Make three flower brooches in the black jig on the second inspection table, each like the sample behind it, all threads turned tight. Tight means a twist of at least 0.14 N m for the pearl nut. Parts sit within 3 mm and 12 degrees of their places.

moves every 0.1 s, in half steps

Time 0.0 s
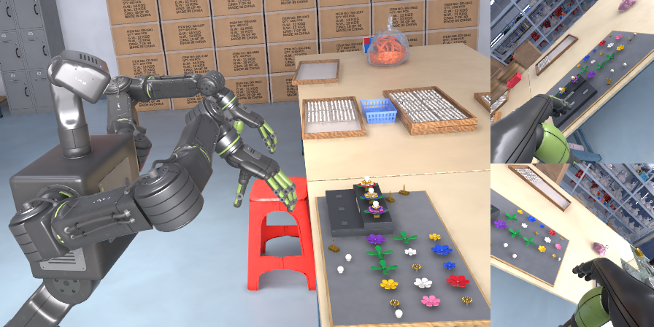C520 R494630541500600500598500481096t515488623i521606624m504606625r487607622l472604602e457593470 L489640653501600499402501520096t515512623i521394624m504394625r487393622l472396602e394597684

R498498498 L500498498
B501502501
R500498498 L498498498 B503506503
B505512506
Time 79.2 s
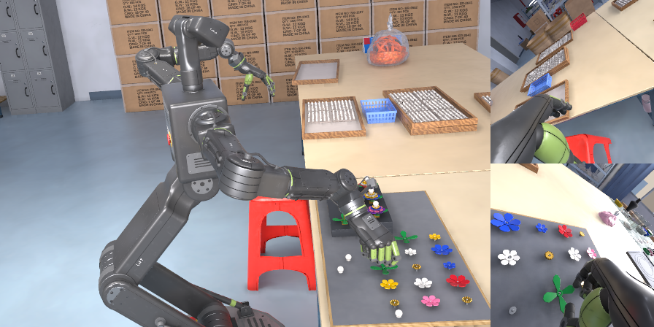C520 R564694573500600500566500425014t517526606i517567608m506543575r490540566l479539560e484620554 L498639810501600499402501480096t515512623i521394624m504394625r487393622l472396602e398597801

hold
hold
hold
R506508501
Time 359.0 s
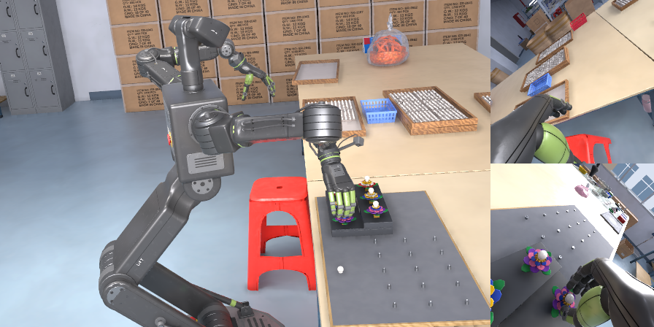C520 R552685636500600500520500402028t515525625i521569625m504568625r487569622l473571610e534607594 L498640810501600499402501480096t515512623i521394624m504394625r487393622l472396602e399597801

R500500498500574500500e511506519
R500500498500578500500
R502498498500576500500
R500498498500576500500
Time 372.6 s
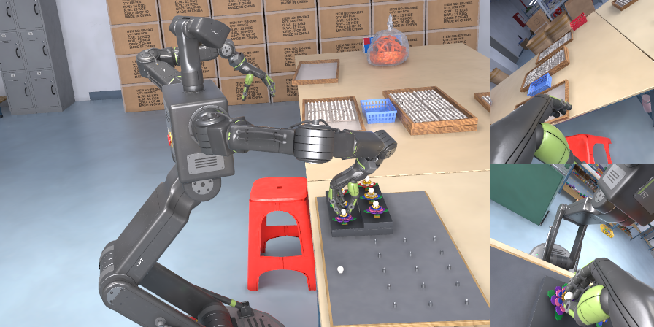C520 R552685636500600500408500539006t513538623i521561626m504557625r487555622l472556609e526614580 L498640810501600499402501480096t515512623i521394624m504394625r487393622l472396602e399597801

R497500494500608500500t505516494i499488496m501495498
R497498496500608500500t507518493i499487495m501494497
R495498497500606498500t508519493
R496500499502606498500
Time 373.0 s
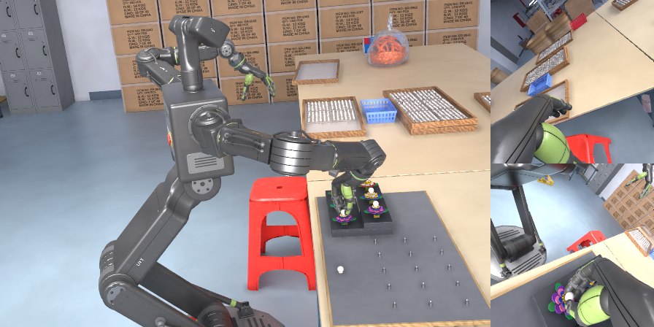C520 R551685635500600499465501594006t511538623i521560625m504558625r487554622l472556609e510615566 L498640810501600499402501480096t515512623i521394624m504394625r487393622l472396602e398597801

R496498499502596500500t509518493
R498498498502540500500i499488496
R502498500502478500500t507514495i499491497m500494497
R504500501500468500500t502505498i500497499m500497499
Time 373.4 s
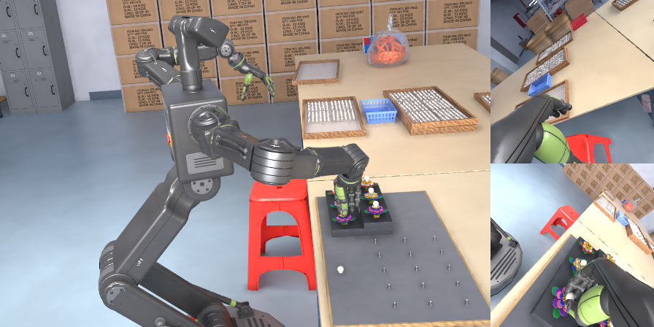C520 R551684635500600501495499600006t512538623i521559625m504559625r487554622l472556609e503616562 L498639810501600499402501480096t515512623i521394624m504394625r487393622l472396602e398597801

Rt498499500i500501500m500501500r500501500l500501500
Rt498497500i500503500m500503500r500503500l500503500
R500498498500498500500t499496500i500505500m500505500r500506500l500506500
Rt502492500i500508500m501507500r500508500l500511500
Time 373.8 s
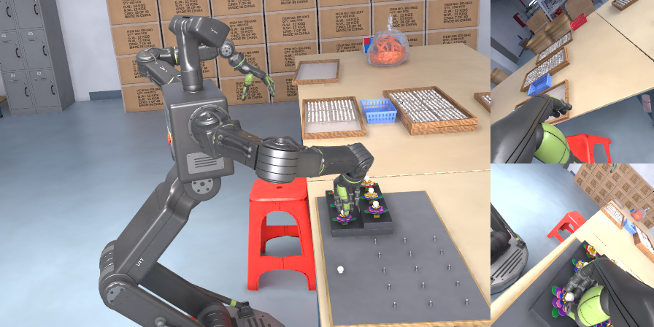C520 R551684635500600500488500599012t510535623i521562625m504562625r487557621l472559609e504616562 L498639810501600499402501480096t515512623i521394624m504394625r487393622l472396602e399597801

R500500500500500500500t503493501r500509500l500510500
Rt503495501i500502500m500503500r500507500
R500498500500496500500t502498501
R502498500500466500500t502499500e527492516
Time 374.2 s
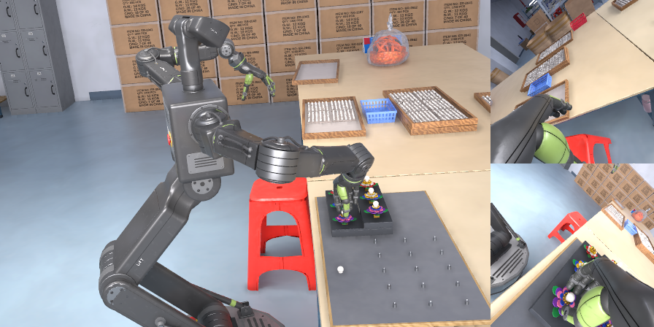C520 R551684635500600500487500599025t514527624i521567625m504567625r487566621l472569609e505616563 L498639810501600499402501480096t515512623i521394624m504394625r487393622l472396602e399597801

R502500500500430500500
R504500499500412500500
R504500501500410500500e569492556
R504498501498410500500
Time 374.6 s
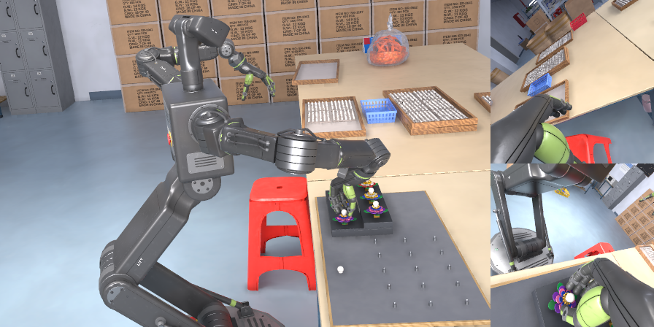C520 R551685635500600501433500575025t515527624i521567625m504567625r487567622l472569609e518615572 L498640810501600499402501480096t515512623i521394624m504394625r487393622l472396602e398597801

R502498502498410500500
R500498502500410500500
R500498502500414500500
R500500500498444500500
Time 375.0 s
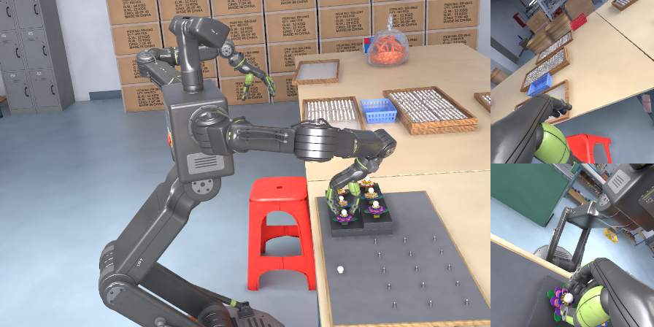C520 R552684636500600501401500516025t515527624i521567625m504567625r487567622l472569609e529614584 L498640810501600499402501480096t515512623i521394624m504394625r487393622l472396602e399597801

R502500500498480500500
hold
hold
hold
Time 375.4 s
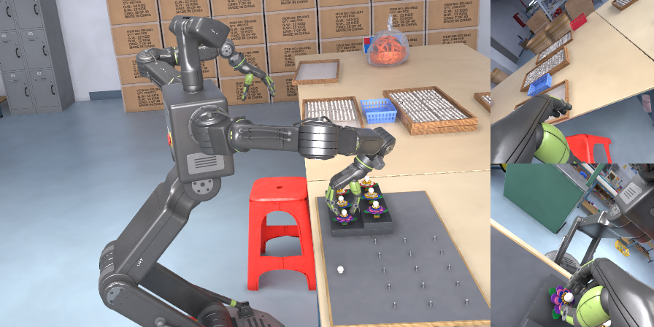C520 R552685636500600500400500507025t515527624i521567625m504567625r487567622l472569609e530614586 L498640810501600499402501480096t515512623i521394624m504394625r487393622l472396602e399597801

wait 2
R498500500t500505500i500494500m500495500r500495500l500495500
Rt500503500i500497500m500499500
Rt501509498i500495499m500498499r500495500l500495500
R500498498t500503500i500495500m500495500r500495500l500494500
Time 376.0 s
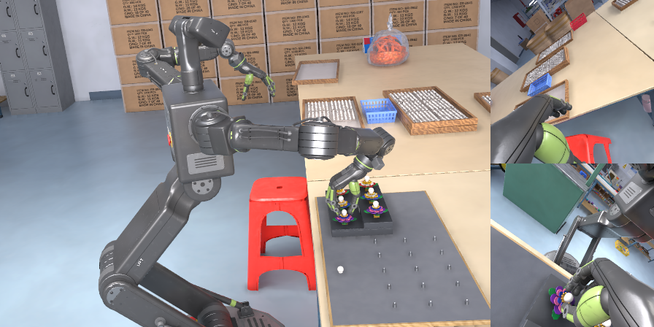C520 R552685636500600500400500507017t515531624i521563625m504565625r487562622l472564609e530614586 L498640810501600499402501480096t515512623i521394624m504394625r487393622l472396602e399597801

Ri500496500m500496500r500495500l500495500
Rt499495501i500501500m500496500
Rm500496500
Rt501507498i500496499m500499500l500499500
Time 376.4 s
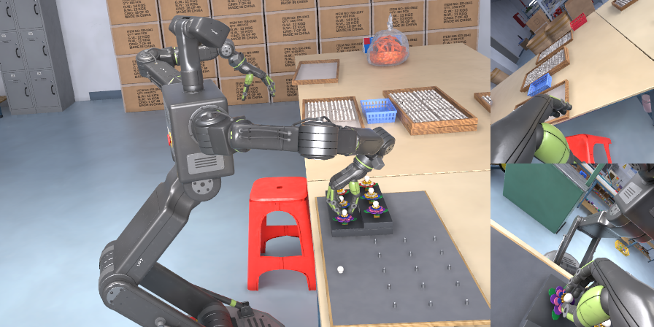C520 R552684636500600500400500507015t515530624i521561625m504559625r487557622l472559609e530614586 L498640810501600499402501480096t515512623i521394624m504394625r487393622l472396602e399597801

Rt502515496i499491498m500498499
Rt500504500i500497500m500498500
Rt500502500m500499500r500498500l500498500
Rt501511496i499493497m500497499
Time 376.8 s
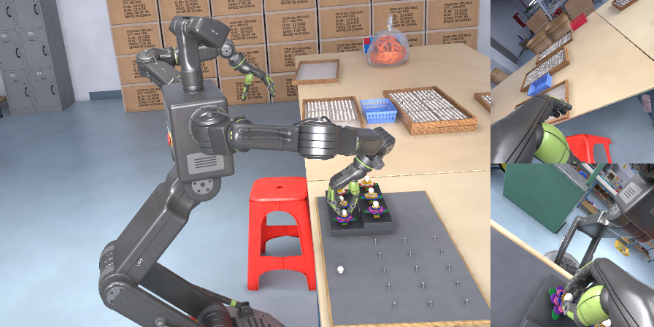C520 R552684636500600500400500507010t515534624i521560625m504558625r487557622l472558609e530614586 L498640810501600499402501480096t515512623i521394624m504394625r487393622l472396602e399597801

Rt502521491i499488495m501495497
Rt502521491i499488495
Rt503520492i499487495m501493497r500498500l500499500
Rt502512496i499490496m500494498
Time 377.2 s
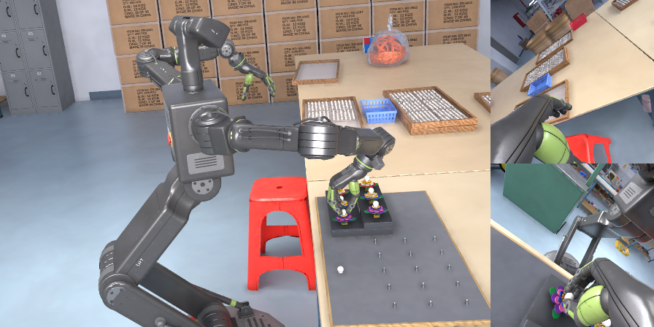C520 R552685636500600500400500507006t515537623i521559625m504558625r487555622l472557609e530614586 L498640810501600499402501480096t515512623i521394624m504394625r487393622l472396602e399597801

R500500498500508500500t502511497i499490497
R500500498500544500500t502512496m500495498e482496476
R497500496502584500500
R497500494502604500500t503517494i500490496
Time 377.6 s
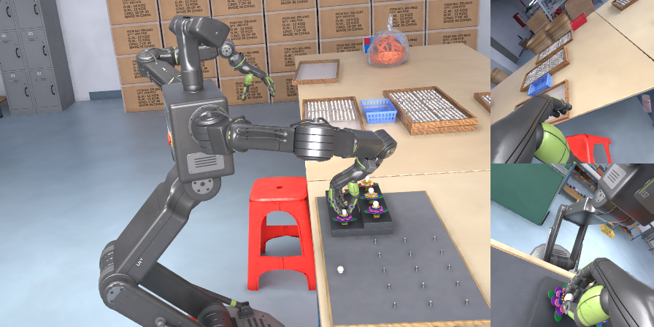C520 R552684636500600500408500539008t513535623i521558625m504558625r487553622l472556609e526614580 L498640810501600499402501480096t515512623i521394624m504394625r487393622l472396602e399597801

R497500494500608500500t505516495i500492497
R497500496500608500500t506518494i499492497m501493497
R496500499500608498500t507519493i499491497m501491497
R496500499500604498500t509519492m501489495
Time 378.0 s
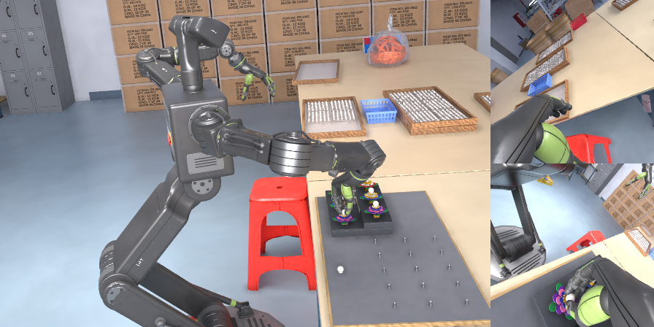C520 R551685635500600499465501594005t510537623i521556624m504560626r487553622l472556609e510616566 L498640810501600499402501480096t515512623i521394624m504394625r487393622l472396602e398597801

R496500499502596500500t510519492
R498500500502540500500t512520492i499491496m500486494r500499500l500498500e467500483
R502500500500478500500t510516495i499493497m500489496
R504500499500466500500t504506499i499497499m500496499l500499500
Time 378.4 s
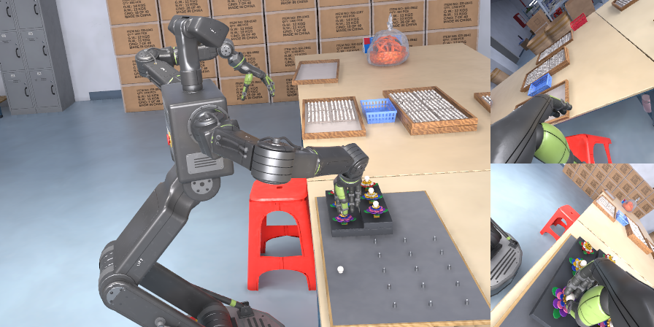C520 R551684635500600500495500600005t510538623i522555624m503560626r487553622l472555609e503616562 L498639810501600499402501480096t515512623i521394624m504394625r487393622l472396602e398597801

Rt499499500i500501500m501502500r500502500l500502500
Rt499498499i500503500m501504500r500504500l500505500
Rt500496499i500505500m501506500r500506500l500506500
Rt503492501i500509501m500506500r500512500l500512500
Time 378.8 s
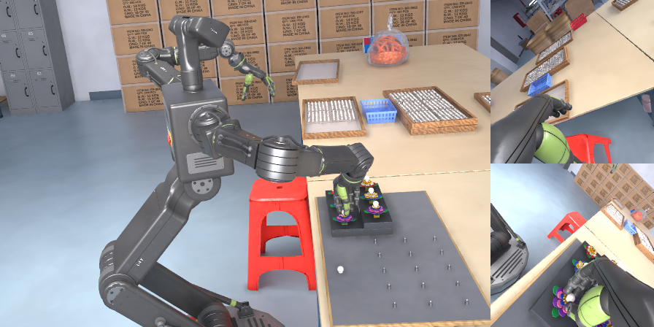C520 R551685635500600501488499599011t509535622i522558624m505564626r487556621l472559609e504616562 L498639810501600499402501480096t515512623i521394624m504394625r487393622l472396602e399597801

Rt504493502i500508501r500511500l501508500
Rt504495502m499501500l501507500
R500498500500496500500t503498501i499502500
R502498498500466500500m500499499
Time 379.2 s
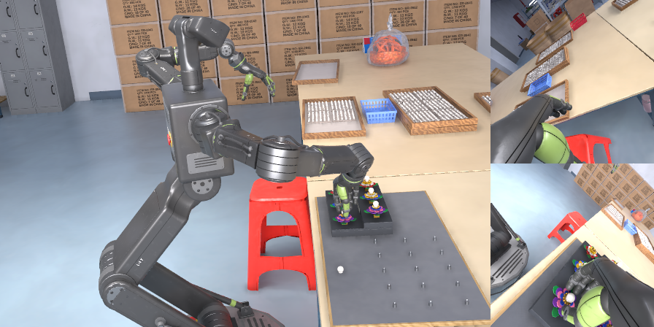C520 R551684635500600500487500599024t513528624i522566625m504567626r487567621l473568609e505616563 L498639810501600499402501480096t515512623i521394624m504394625r487393622l472396602e399597801

R504500499500430500500
R504500501500412500500t501500500e568488548
R504500501500410500500
R504498501500410500500
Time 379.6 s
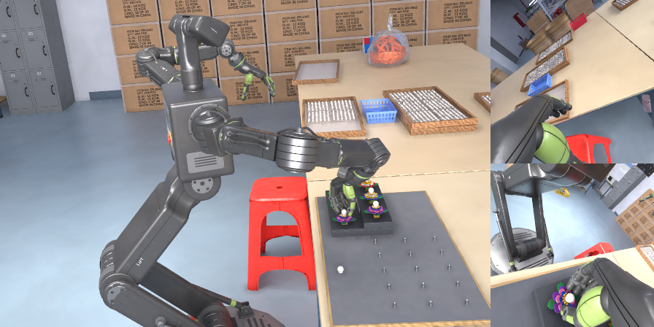C520 R551685635500600501433500575024t515527624i521566625m504566625r487567621l473568609e518614572 L498639810501600499402501480096t515512623i521394624m504394625r487393622l472396602e398596801

R500498502498410500500
R500498502498410500500
R502500502500414500500e545488558
R502498502500444500500
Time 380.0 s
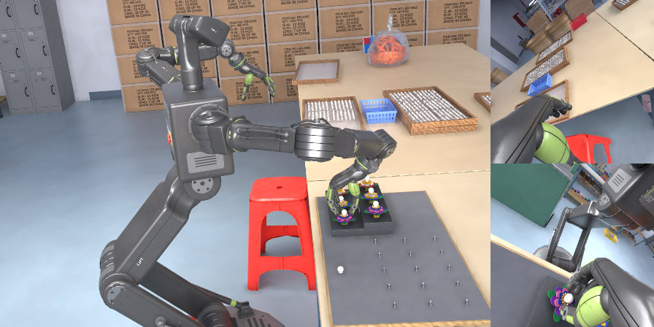C520 R552685636500600501401500516024t515527624i521566625m504566625r487567621l473568609e529613585 L498640810501600499402501480096t515512623i521394624m504394625r487393622l472396602e398597801

R500498500498480500500
hold
R499500496500500500500
hold
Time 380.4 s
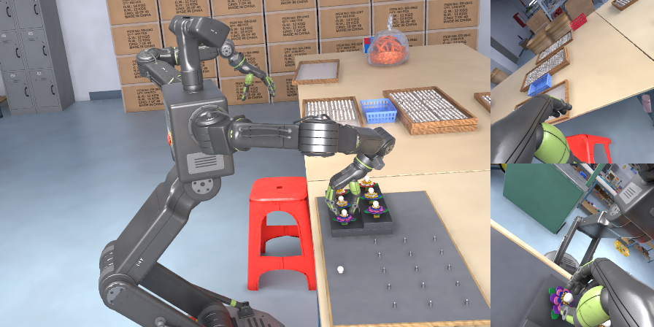C520 R552685636500600500400500507024t515527624i521566625m504566625r487567621l473568609e530613586 L498640810501600499402501480096t515512623i521394624m504394625r487393622l472396602e399597801

hold
hold
Rt500505500i500496500m500496500r500495500l500495500
Ri500490500m500490500r500490500
Rt500505500m500493500r500495500l500495500
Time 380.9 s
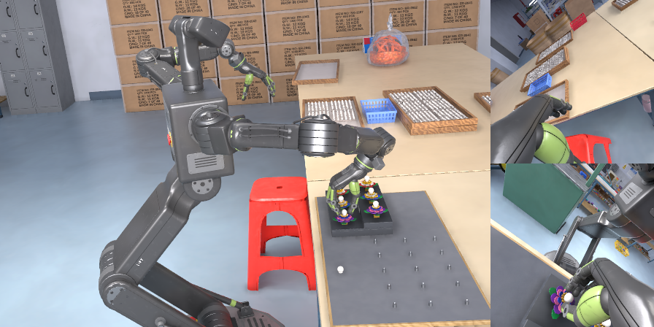C520 R552685636500600500400500507014t515531624i521560625m504560625r487561622l473564609e530613586 L498640810501600499402501480096t515512623i521394624m504394625r487393622l472396602e399597801

Rt500505500i500495500m500495500r500495500l500494500
Rt500501500i500499500m500500501r500496500l500494500
Rt501507497i500496498m500499499r500494500l500493500
Rt502515495i500491497m500497498
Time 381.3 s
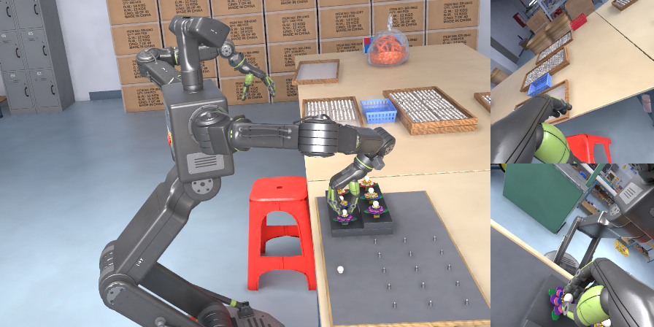C520 R552685636500600500400500507010t515534624i521558625m504558625r487555622l472557610e530613586 L498640810501600499402501480096t515512623i521394624m504394625r487393622l472396602e399597801

Rt502521492i499488495m500495497
Rm500495498
Rt502519493i499486495m500494498r500498500
R500498500500504500500t502519493i499485495
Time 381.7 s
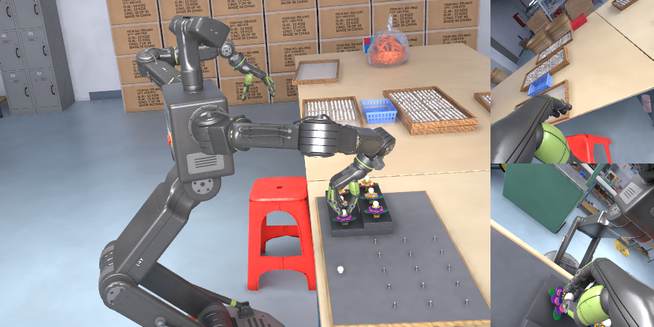C520 R552685636500600500400500508006t515536623i521559625m503557625r487553622l473555609e530613586 L498640810501600499402501480096t515512623i521394624m504394625r487393622l472396602e399597801

R500500498500540498500t502520492m501493497l500499500
R499500496500582498500i499484494r500499500l500498500
R497500494502602500500t503520493m501493498
R497500494502608500500t505518494i499487495
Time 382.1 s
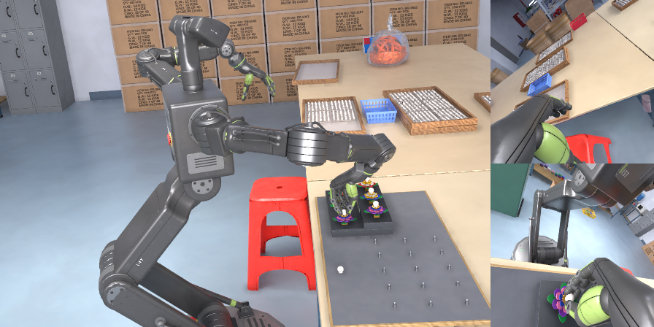C520 R551685635500600500423500564005t510536623i521555625m504558625r487552622l472553610e523614577 L498640810501600499402501480096t515512623i521394624m504394625r487393622l472396602e399597801

R497500496500608500500t507517494i499490496
R498500498500606500500t510514495i499493497m500493497
R498500498500606498500t512512496i499495498m500494497
R498500498502600498500t512509498i499496499
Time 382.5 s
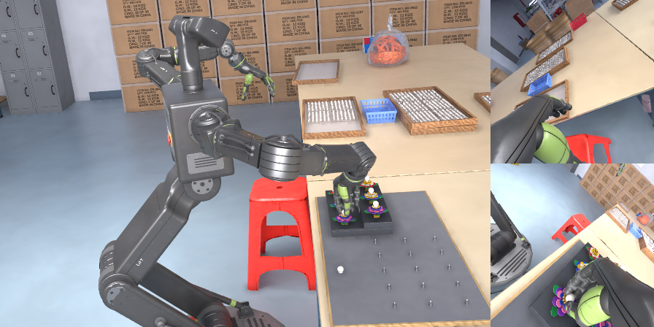C520 R551685635500600499492501600006t510536623i521555625m504559626r487552622l472553609e506616563 L498640810501600499402501480096t515512623i521394624m504394625r487393622l472396602e398597801

R500498498502546500500i499494498m501493497
R502500498502480500500t506509498i500496499e513494508
R504502499500466500500t497502499i500500499m500497499
R502502500500484500500t492496501i500504501m499502501r500501500l500501500
